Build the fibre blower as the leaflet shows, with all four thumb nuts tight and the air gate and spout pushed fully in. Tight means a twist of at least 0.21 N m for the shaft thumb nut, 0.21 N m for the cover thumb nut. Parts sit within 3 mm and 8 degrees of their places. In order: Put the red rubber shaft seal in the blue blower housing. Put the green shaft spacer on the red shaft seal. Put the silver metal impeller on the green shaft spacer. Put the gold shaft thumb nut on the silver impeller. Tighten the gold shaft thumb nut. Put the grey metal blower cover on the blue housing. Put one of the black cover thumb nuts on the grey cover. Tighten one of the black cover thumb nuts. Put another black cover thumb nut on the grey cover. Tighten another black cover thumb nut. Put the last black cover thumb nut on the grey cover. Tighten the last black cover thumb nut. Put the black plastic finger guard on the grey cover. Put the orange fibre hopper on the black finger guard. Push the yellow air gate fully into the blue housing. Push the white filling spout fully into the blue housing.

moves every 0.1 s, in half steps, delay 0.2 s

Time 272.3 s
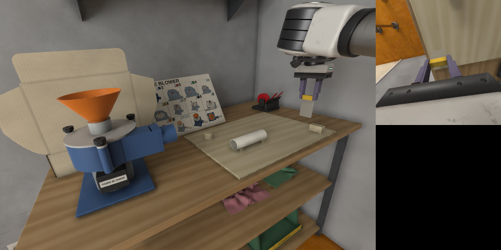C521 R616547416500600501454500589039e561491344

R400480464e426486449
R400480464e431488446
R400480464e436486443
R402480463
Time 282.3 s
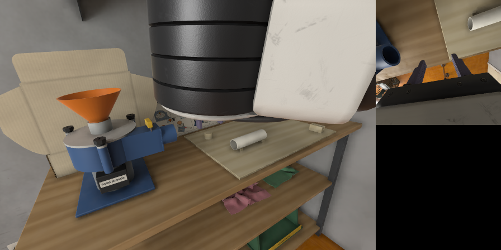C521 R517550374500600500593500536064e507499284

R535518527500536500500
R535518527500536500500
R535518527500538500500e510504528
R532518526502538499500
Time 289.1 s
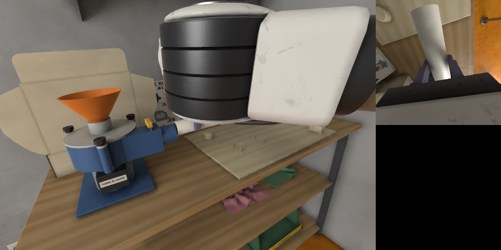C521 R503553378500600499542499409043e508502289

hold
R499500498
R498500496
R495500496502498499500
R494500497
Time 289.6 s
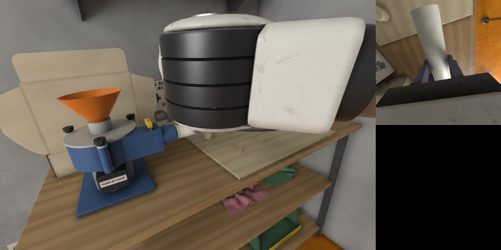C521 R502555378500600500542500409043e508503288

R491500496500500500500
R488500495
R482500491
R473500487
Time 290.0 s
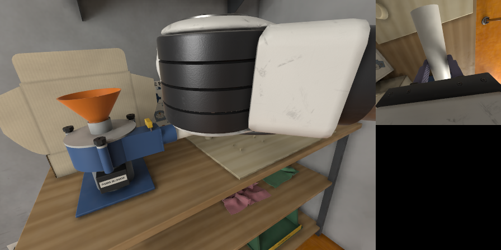C521 R501555377500600500542500409043e508503287

R470502486
R473502487e497498490
R476502488e498494488
R477502490
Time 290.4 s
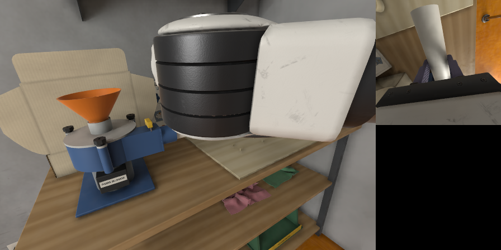C521 R496555375500600500542500409043e507504286

R482502491
R487502493
hold
hold
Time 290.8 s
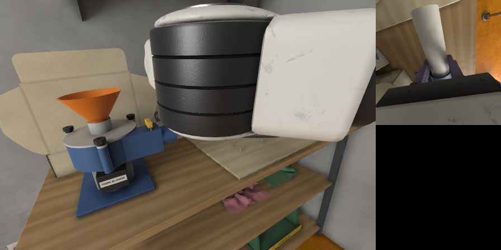C521 R491555373500600500542500409043e507503284

R500500500
R501500502500500500514
hold
hold
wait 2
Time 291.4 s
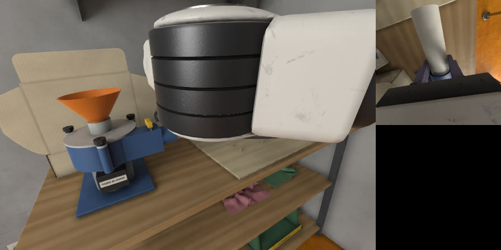C521 R491555373500600500542500409043e507503284

hold
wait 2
R500486500
R502470499
R504452491
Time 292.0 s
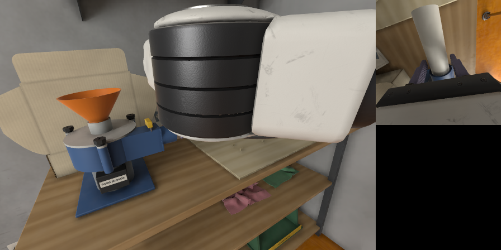C521 R491555373500600500542500409057e507503284

R509440479
R521440453e494468454
R533448429e491470428
R536456418e493476418
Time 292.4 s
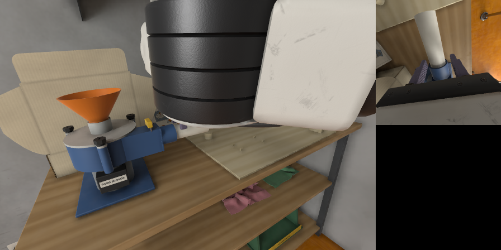C521 R492545371500600500542500409057e507499282

R534462423e497482425
R527472443e499488446
R517484464e500494466
R508494485
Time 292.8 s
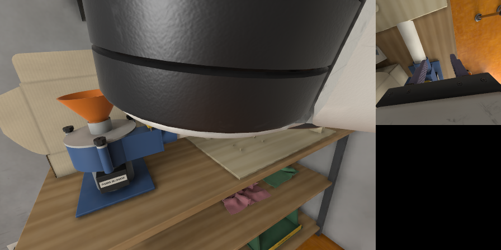C521 R499535355499600500542501409057e505493266

hold
R500500500
hold
hold
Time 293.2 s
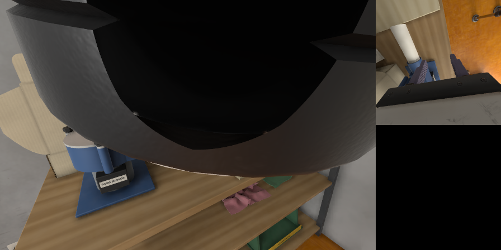C521 R501533350500600500542500409057e505493262

hold
hold
hold
hold
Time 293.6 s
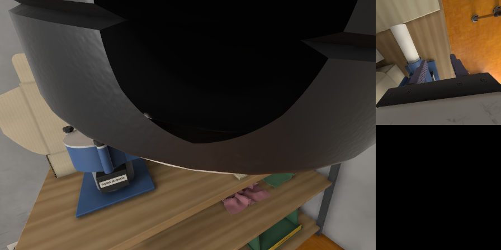C521 R501533350500600500542500409057e505492262

hold
hold
hold
hold
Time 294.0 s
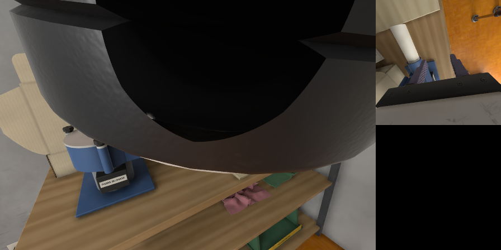C521 R501533350500600500542500409057e505492262

done
